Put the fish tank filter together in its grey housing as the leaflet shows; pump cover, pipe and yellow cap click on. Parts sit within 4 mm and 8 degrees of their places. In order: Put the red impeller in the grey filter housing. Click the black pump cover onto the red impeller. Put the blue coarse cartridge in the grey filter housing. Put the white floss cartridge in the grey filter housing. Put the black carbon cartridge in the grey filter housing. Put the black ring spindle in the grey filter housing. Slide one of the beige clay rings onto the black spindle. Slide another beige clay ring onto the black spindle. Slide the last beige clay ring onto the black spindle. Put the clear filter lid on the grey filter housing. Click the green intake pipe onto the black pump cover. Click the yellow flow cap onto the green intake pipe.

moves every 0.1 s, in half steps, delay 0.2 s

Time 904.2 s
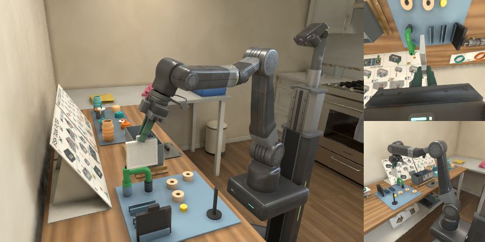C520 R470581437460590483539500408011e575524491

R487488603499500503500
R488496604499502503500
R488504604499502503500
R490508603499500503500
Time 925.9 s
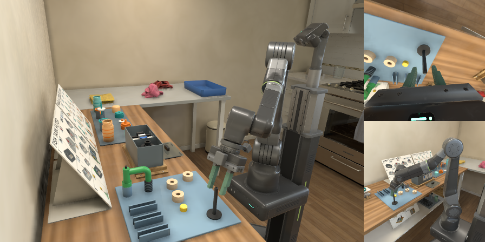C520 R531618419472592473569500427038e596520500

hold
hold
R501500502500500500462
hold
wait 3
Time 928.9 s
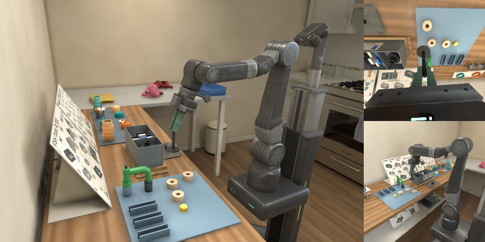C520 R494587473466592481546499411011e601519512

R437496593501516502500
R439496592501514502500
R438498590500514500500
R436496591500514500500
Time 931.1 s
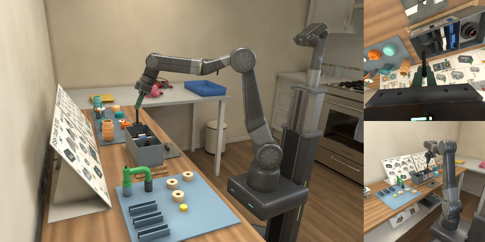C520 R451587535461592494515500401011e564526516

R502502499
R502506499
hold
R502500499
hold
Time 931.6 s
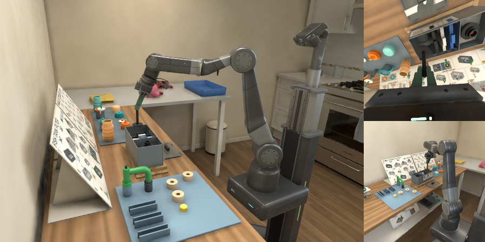C520 R451588535461592494515500401011e564526516

R504500499
hold
hold
R502498499
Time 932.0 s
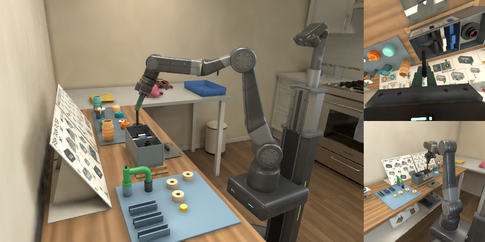C520 R451588535461592494515500401011e564526516

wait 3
R502506499499500498500
R502518499
R502538499
R503556498
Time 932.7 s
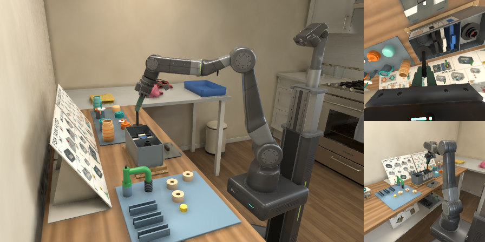C520 R451590535462592494515500401011e563526516

R502568499
R502572499
R503572501
R504568499
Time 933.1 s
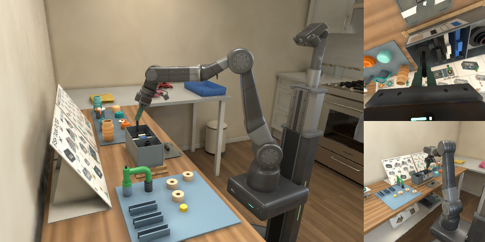C520 R451603535462592494515500401011e561527516

R504554499
R502534499
R502518499
R502510499
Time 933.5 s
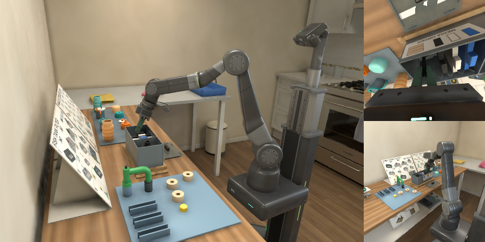C520 R451617535462592494515500401011e557528516

R504504499
hold
hold
R502498499
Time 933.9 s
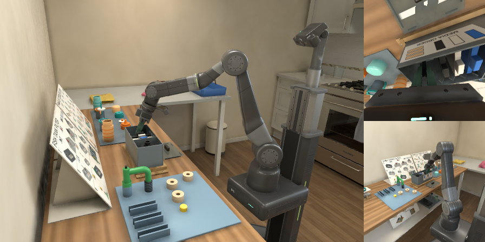C520 R451619535462592494515500401010e556529516

hold
hold
R502498499500500500512
hold
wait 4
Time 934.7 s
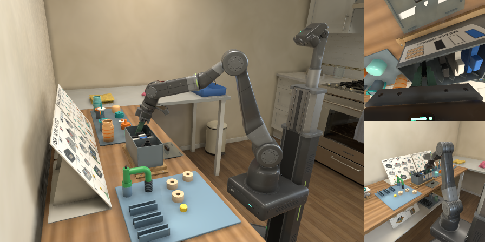C520 R451619535462592494515500401011e556529516

R504490499
R504476499
R508456490
R515438473
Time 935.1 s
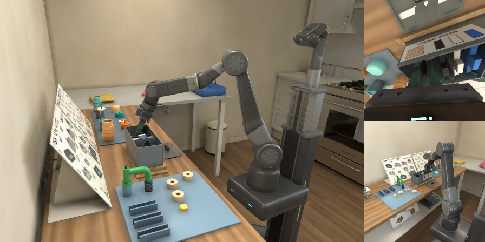C520 R451618535462592494515500401023e556529516

R528440452499504498540
R539462436498512494540
R546482426498518487540
R550490416499520484540
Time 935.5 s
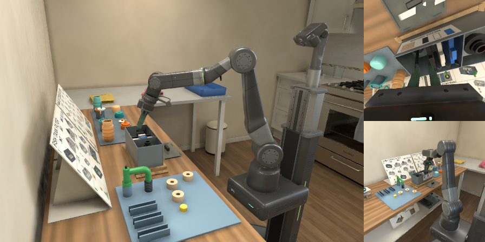C520 R455606527463593494513499401023e563526514

R552496412499520484527
R554498411497520485500
R555500410497518485500
R555500410497518485500
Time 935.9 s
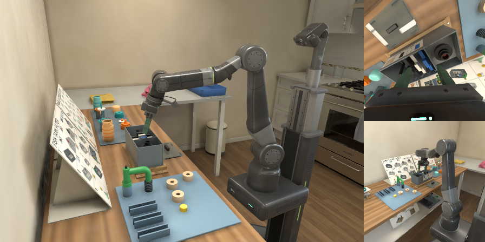C520 R466605509473596499497498400066e570524509

R554502411497518485500
R554506411496520483500
R554510411497522481500
R551514415497524481500
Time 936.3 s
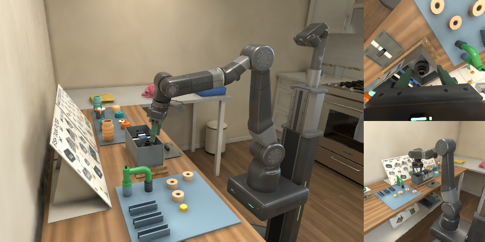C520 R477605489484599500482497402066e575523504

R547520423498524482500
R543526428497518485500
R540540430498512489500
R539556436
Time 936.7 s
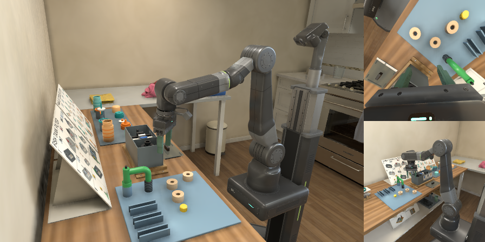C520 R488609471497600501465500406066e574523499

R532566447
R521566467
R509554484
R504534495
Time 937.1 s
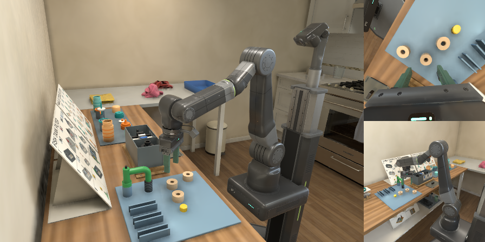C520 R495622458500600501461501408066e573525493

R503516501
hold
R501500502
hold
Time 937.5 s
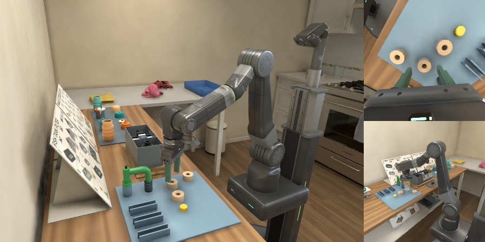C520 R496629457500600500462500408066e570526490

hold
hold
hold
R501498504
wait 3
R501510502
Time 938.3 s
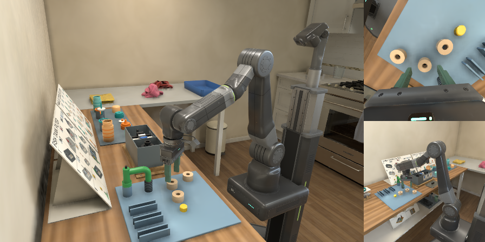C520 R496629458500600500462500408066e570526491

R501522502
R499528503
R500528500
R501518502
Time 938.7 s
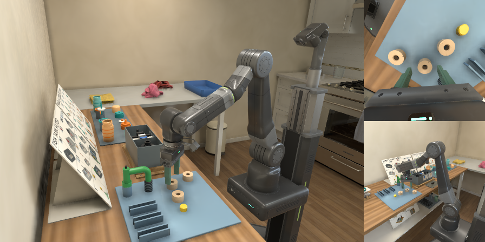C520 R496631458500600500462500408066e569526490

R501508502
R501502502
hold
R503498501498500501460
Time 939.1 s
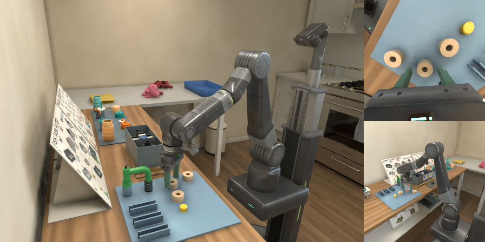C520 R496636458500600500462500408066e567527489

R503498501498500501460
R501498502500500500460
R500498500500500500460
R501500502500500500460
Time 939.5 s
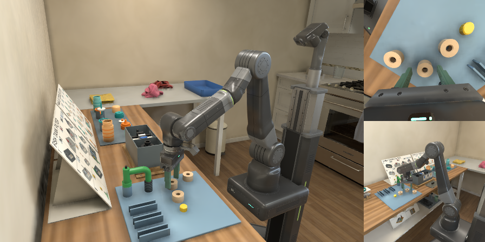C520 R496636458500600500462499408065e568527489

R503500501500500500490
R503500501500500500490
R503500501500500500490
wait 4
R501484502
R501464502
R497438507
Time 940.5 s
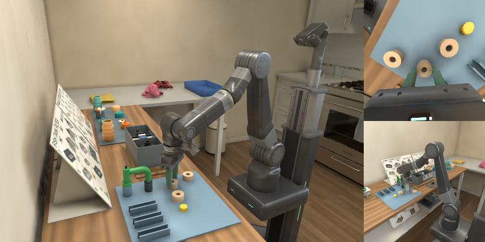C520 R496636458500600500462500408039e568527489

R494416516
R486408529
R477412542
R469426557500502500500
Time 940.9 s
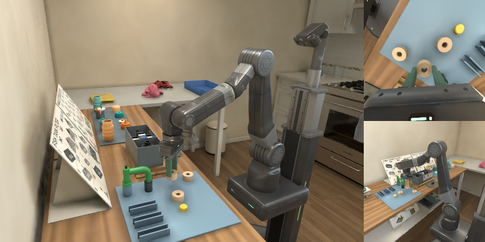C520 R495623459500600500462499408039e572525493

R463438571502506499500
R457454579502514499500
R455466583500522500500
R453478587501522502500
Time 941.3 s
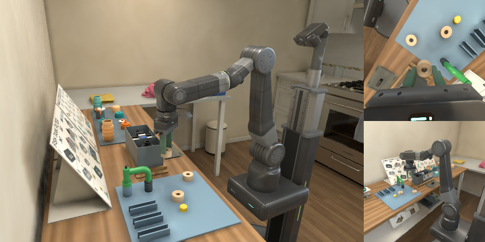C520 R488606471500600499460500408039e573524498

R452486590501520502500
R452494590500518500500
R451498588500518500500
R451500588501516502500
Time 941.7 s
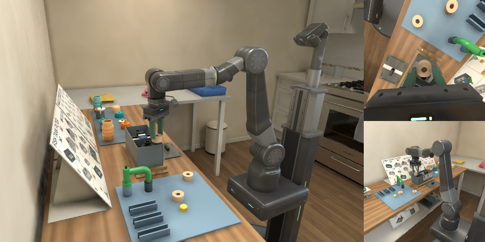C520 R477601490500600499446499416039e568525502

R452500590501516502500
R452498590501516502500
R451500588501516502500
R454502586503518501500
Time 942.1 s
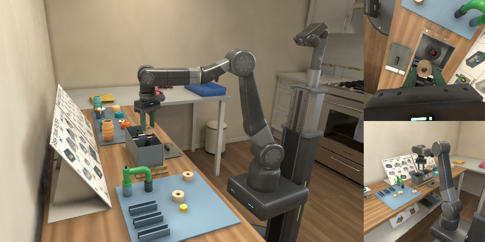C520 R466601510500600499435499424039e558528507

R459504578500518500500
R466510564500512500500
R475514548
R489512527
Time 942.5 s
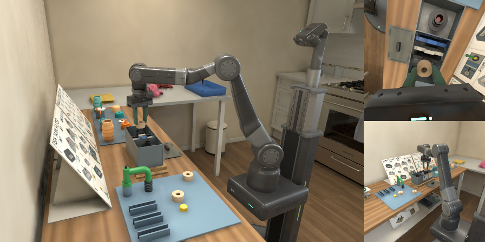C520 R455602529500600499426499433039e546534513

R497508509
hold
hold
hold
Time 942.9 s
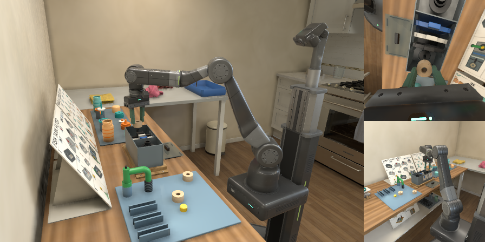C520 R451605536500600500425500434039e542537516

hold
hold
R505498497
hold
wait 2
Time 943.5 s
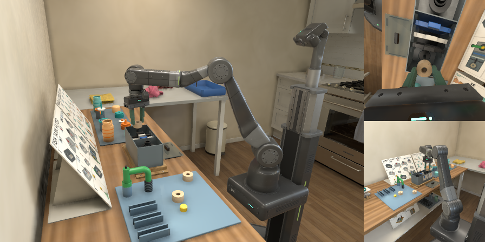C520 R452605535500600500425500434039e542537516

R502506499
R502514499
R502522499501500502500
R502530499
R503546498
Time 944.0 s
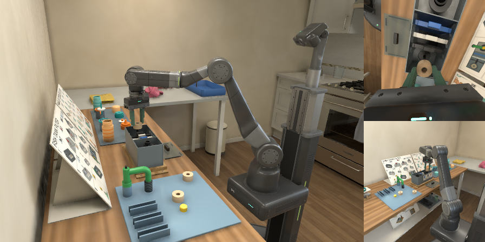C520 R451607535500600500425500434039e541537516

R502560499
R502568499
R503568501
R504558499
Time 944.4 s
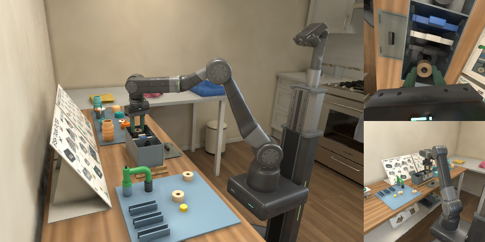C520 R451617535500600500425500434039e540538515

R504546499
R503526498
R502512499
hold
